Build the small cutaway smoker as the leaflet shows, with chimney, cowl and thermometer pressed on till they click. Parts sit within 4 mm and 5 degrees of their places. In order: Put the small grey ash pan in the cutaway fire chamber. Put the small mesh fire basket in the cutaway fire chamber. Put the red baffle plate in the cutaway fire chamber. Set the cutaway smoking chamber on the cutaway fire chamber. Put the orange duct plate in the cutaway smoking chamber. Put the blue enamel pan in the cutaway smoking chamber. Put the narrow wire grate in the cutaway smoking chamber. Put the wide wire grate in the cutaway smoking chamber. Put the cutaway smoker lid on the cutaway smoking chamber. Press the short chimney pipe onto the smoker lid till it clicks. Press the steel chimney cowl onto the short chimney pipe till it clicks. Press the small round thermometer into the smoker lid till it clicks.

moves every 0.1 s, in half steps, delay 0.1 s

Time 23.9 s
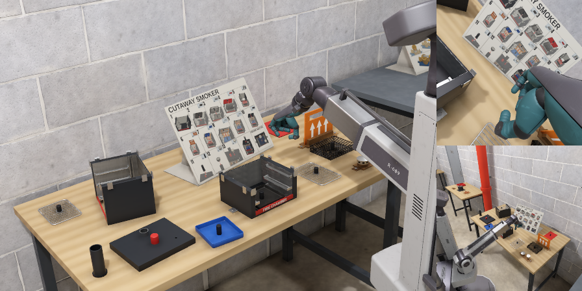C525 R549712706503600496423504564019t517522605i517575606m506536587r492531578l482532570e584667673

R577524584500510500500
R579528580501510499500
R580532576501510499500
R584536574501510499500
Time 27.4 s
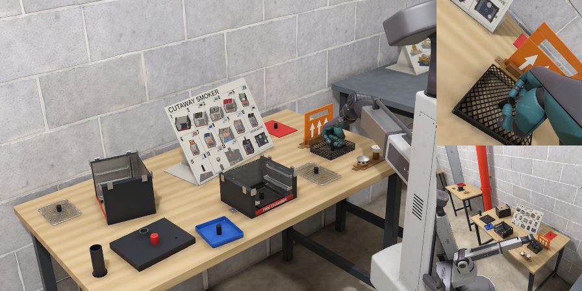C525 R599741747502600497439503579001t518533604i519562605m506536587r492531578l482532570e622692705

Rt500506496i501490495l502499496
Ri501493496m500498496r500499496
Rt501508497i502492496m500498496r500499496l501499496
R500500500m500498496r500499496l501499496
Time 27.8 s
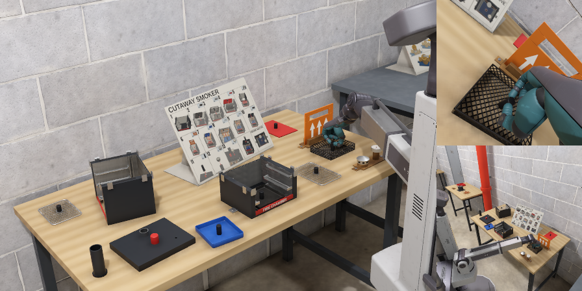C525 R599741747502600497439503579000t518534604i519559604m506534583r492530575l483531566e622692705

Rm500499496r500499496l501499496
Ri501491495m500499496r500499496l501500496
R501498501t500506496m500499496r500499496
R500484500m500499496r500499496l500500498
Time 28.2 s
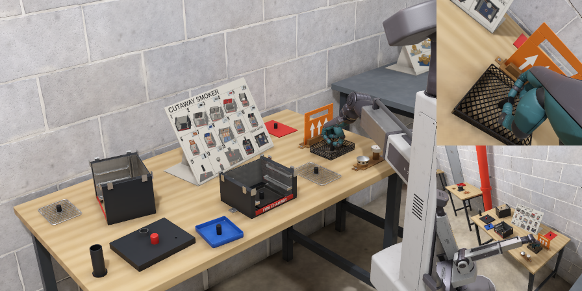C525 R599741747502600497439503579000t518534604i520560604m507533577r492529570l484530561e622692704

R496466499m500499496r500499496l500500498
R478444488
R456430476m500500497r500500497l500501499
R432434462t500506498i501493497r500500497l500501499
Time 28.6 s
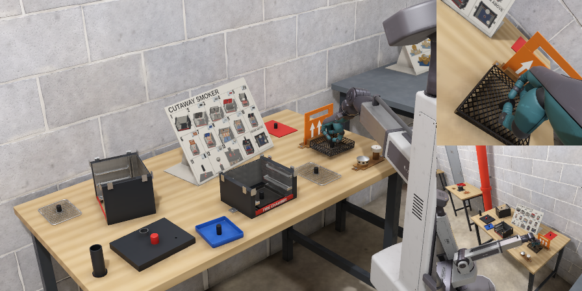C525 R597735746502600497439503579000t518537602i520555602m507531573r492528567l483530558e621686704

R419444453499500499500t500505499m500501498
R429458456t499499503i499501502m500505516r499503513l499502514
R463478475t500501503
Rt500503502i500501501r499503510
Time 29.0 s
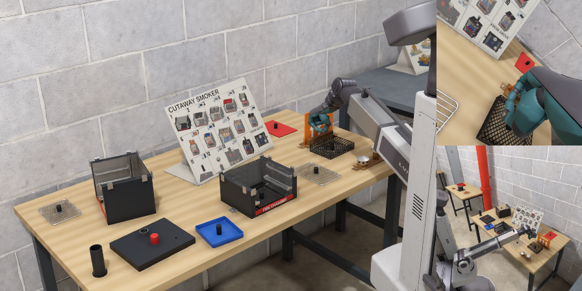C525 R582723738503600497439504579000t518540602i520552601m507532574r492528568l483531560e608676696

Rt500504500
R501500501500500500500t500500499i500498499
R507500507t500496500i500501500r500500499
R519502515t499489502i498510502
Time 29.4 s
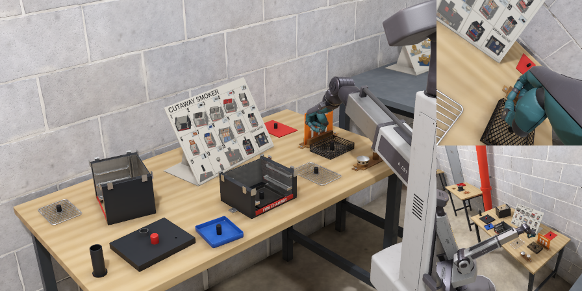C525 R581722737503600497439504579000t517541604i520553603m507536587r491531579l482532570e607675695

R537508528t499485502i497519502
R550516537499498501500t499485502i497518502
R560526541t500490501
R561536540501498501500t500495499
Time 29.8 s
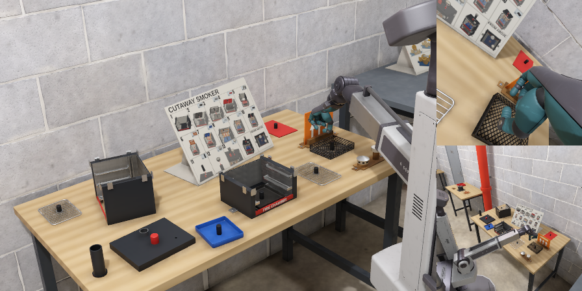C525 R587723741503600497439504579012t516526606i517570605m507536587r491531578l482532570e612677700

R551536533501498501500i500501500
R538530524
R522520515
hold
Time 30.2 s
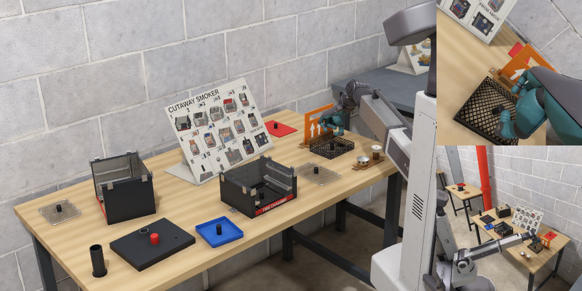C525 R598730748502600497438503578019t516521605i517574606m507536587r491531578l482532570e622682706

hold
hold
R501514501t500502499i500497500
R500528500t501505499i501495500
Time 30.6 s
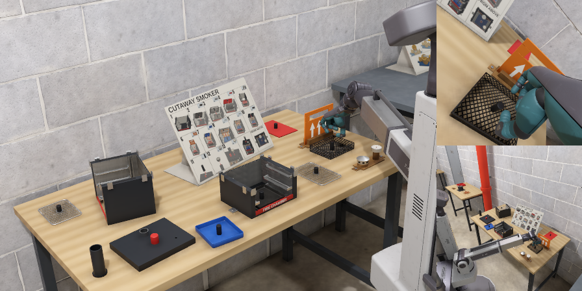C525 R599731749502600497438503578019t516521605i517574606m507536587r491531578l482532570e622683707

R499536501i501495500
R499536501t501504500i501495500
R501532501i500495499
R501524501t500502500i500495499
